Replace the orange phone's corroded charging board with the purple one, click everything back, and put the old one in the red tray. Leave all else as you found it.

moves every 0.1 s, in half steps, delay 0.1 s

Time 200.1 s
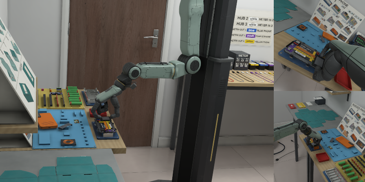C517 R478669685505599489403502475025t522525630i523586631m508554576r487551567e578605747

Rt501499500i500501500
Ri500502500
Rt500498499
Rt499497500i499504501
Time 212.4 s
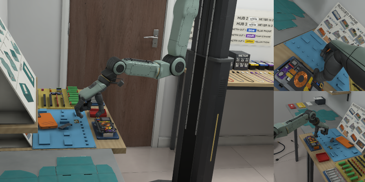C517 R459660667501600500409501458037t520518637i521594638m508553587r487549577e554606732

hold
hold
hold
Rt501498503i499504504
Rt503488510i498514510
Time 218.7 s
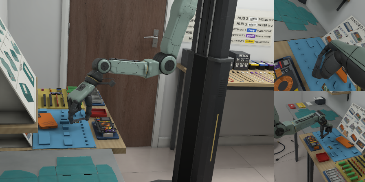C517 R455662661500600499424499435043t519514649i519597650m508554576r487552567e550605730

R580500481500536500500
R580500481500536500500
R577504482499536497500
R571506481499534497500
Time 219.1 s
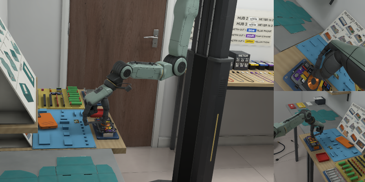C517 R475662656499600499407499462043t519514649i519597650m508554576r487552567e560607735

R555512485501528498500
R534518492500518500500
R516516496
R505506499499502497500
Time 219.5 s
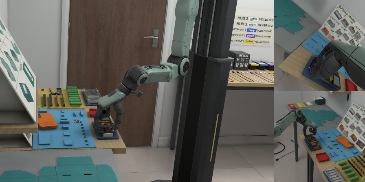C517 R483665654499600499403498476043t519514649i519597650m508554576r487552567e562607736

R500500500
hold
Rt502519498i502483499
R500504500t502526496i503475497
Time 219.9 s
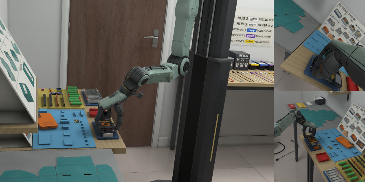C517 R483665654500600499403499477043t519514649i519597650m508554576r487552567e562607736

R500506500t502527496i503474496
R500508500t502528496i503473496
R500510500t502524497i503477497
Rt501510499i501490499
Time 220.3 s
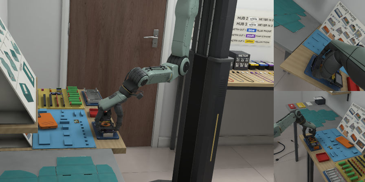C517 R483667654500600499403500477042t520515649i519597650m508554576r487552567e562607736

R500502500500498500500t500499500i500501500
hold
Rt500499500
Ri500501500
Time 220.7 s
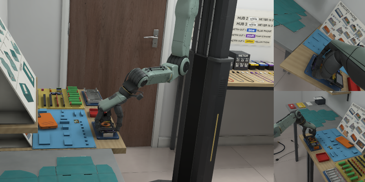C517 R483667654500600499403500476046t519512649i519600650m508554576r487552567e562607736

Rt500498500i500502500
Rt500495500i500505500m500499503r500499502
Rt500495500i500505500m500498508r500497507
Rm500498509r500497508
Rt501500500i500501500m500499508r500498508
R500494500t500501500i500499500m500500506r500500506
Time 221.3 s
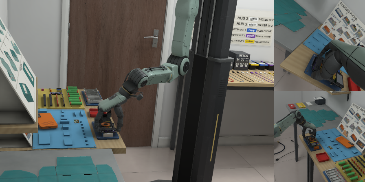C517 R483667654500600499403500476052t519507649i519605650m508552584r487549574e562607736

R500486500r500500504
R500480500502500501500
R500480500
R500486500
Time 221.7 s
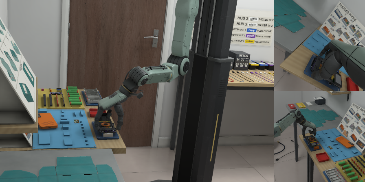C517 R483664654499600500403499476051t519508649i519604650m508552589r487548579e562607736

Rm500500501
hold
Rt500501500i500499500
Rt500504500i500495500
Rt500508500i500492500
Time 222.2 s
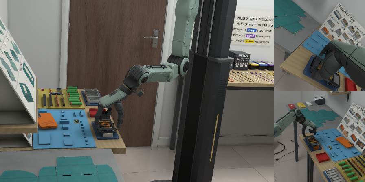C517 R483663654499600500403499476050t519509649i519603650m508552590r487548579e562607736

Rt500510500i500490500
Rt500501500i500498500
Rt501508499i501491499m500500498r500500499
Rt500501500i500498500m500501500r500500501
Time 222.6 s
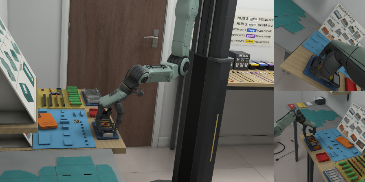C517 R483663654499600500403499476039t519516649i519595650m508552590r487548579e562607736

Rt500504500i500497500m500500501r500500501
Rt500505500i500495500m499500500r499500500
Rt500499500i500499500m500499500r500500499
Rt500501500i500499500m500500499r500500499
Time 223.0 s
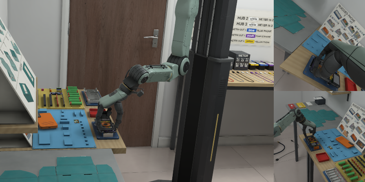C517 R483663654499600500403499476029t519522648i520589650m508552589r486548580e562607736

Rt500499500i500502500m500500501r501500500
Rr500500501
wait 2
R500506500500498500500
R500512500
R499512502
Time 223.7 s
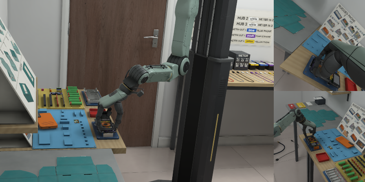C517 R483664654499600500403499475031t519521648i520590650m508552590r486548580e562607736

R499512502
R502518501t500501500
R502520501
R501512503i499501501
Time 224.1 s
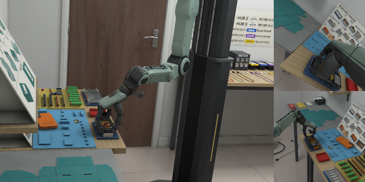C517 R483665654499600499403499475031t519521648i520590649m508552590r486548580e562607736

R501502503
R500496500t501501501i500501501
R500490500
Ri500501500
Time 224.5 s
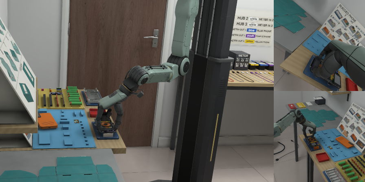C517 R483664654499600500403499475031t519522649i519591651m508552590r486548580e562607736

hold
R500498500i500499499
Rt500500499
hold
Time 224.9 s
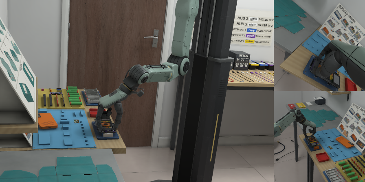C517 R483663654499600500403499475030t520522649i520591650m508552590r486548580e562607736

hold
R499486502
R491474504
R471476511
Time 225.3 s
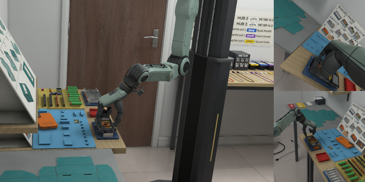C517 R483660655499600500403499475030t520522648i520590650m508552590r486548580e562607736

R452486516
R441494519
R441498519
R454500515500502500500
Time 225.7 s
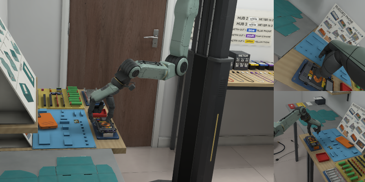C517 R471658659500600500403500475030t520522648i520590650m508552590r486548580e558606733

R469498510
R485500505
hold
R500500500
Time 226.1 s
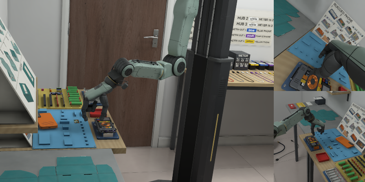C517 R467658660500600500403500476030t520522648i520590650m508552590r486548580e557606732

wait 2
Rt499496501i500506501m500500504
Rt499486502i502514502m499502522
Rt500476501i506523501m498526548
Rt501475499i508524499m498565552
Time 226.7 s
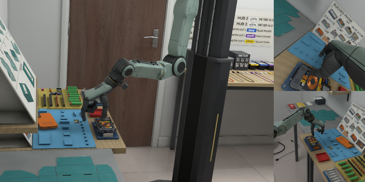C517 R467658660500600500403500476054t519508650i522606652m507556617r486548580e557606732

Rt501481498i507517498m501562532
Rt500488498i505508499m502539509
Ri503505499m502518500
Rm501510500
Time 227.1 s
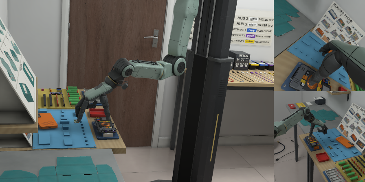C517 R467658660500600500403500476115t520488648i530624650m508620650r486548580e557606732

hold
hold
R480500507500498500500t500507501i500497501m500497500
R456502512500496500500t500510501i500494501m500493500
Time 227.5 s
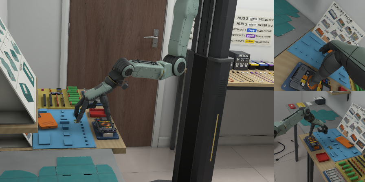C517 R465658660500600500403500475115t520489648i531624649m508625650r486548580e556606731

R432504519500494500500t500512501i500491501m500490500
R416508526500492500500t500510500i500490500m500489500
R407506530499492502500t500504500i500491499m500490500
R407504530501492503500t500503500i500498499m500495500
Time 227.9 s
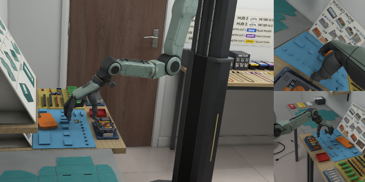C517 R448660665500600500405500470090t520503649i531611650m508612650r486548580e546604727

R407504530501490503500i500498500m500497500
R405506529499490502500t500504500r500500499
R405506529499492502500t500512501i500494501m500495500r500500497
R408506528501492503500t499500500i500501500m500499500r500500499
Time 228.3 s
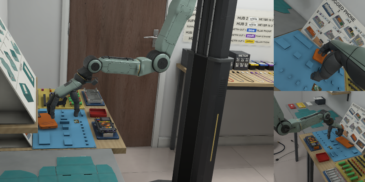C517 R427661671500600500407500463082t520507649i531608650m508608650r486548579e531600724

R413510527501492503500i500500499r500500501
R423514523499494502500i500501499
R449520517499496502500
R474522508t500499500
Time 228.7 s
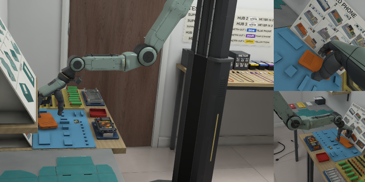C517 R411664676500600499409499458085t519504649i531608650m508608650r486548580e516593722

R492516502
hold
hold
hold
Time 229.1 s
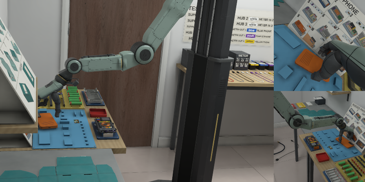C517 R409666677499600499409499458085t519504649i531608650m508608650r486548580e515592722

R501512498
R501522498499500502500
R501526498
R501522498
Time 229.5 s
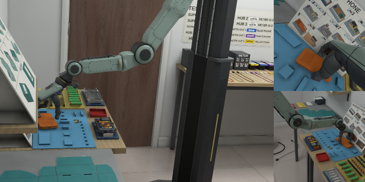C517 R410670676498600499409498458085t519504649i531608650m508608650r486548580e515592722

R500512500
R500504500
hold
Ri500497500m500498500
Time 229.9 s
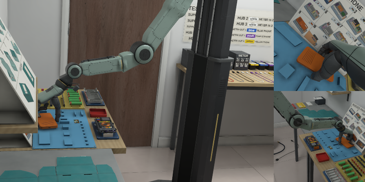C517 R410672676498600499409497458085t519504649i531608650m508607650r486548580e514592721

R500500500t500504500i500494500m500495500
Rt500507500i500491500m500492500
Rt500510500m500495500
Rt500499500i500499500m501500500
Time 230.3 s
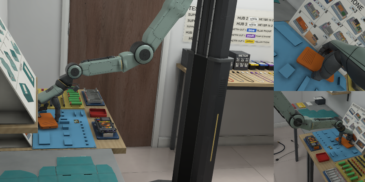C517 R410672676498600499409498458076t519507649i531602650m508602650r486548580e514592721

Rt501507500i500496500m500497499r500500499
Rt501515500i500492500m500493499r500500496
Rt501521499i499490500m499490499
R500498500i499490500r500500496
R500490500t501522499i499488500m500489499r500500497
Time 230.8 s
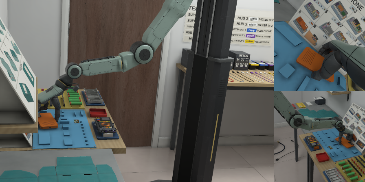C517 R410672676498600499409498458074t519508649i531601650m508601650r486549576e514592721

R500482500r500500497
R500478500r500501497
R500480500r500501497
R500488500
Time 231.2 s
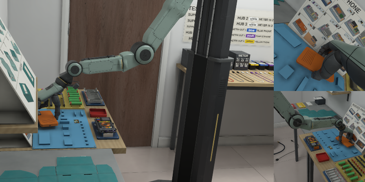C517 R410668676498600499409498458074t519508649i531600650m508601650r486549572e515593722

Ri499489499r500501497
hold
hold
R507478499r500502498
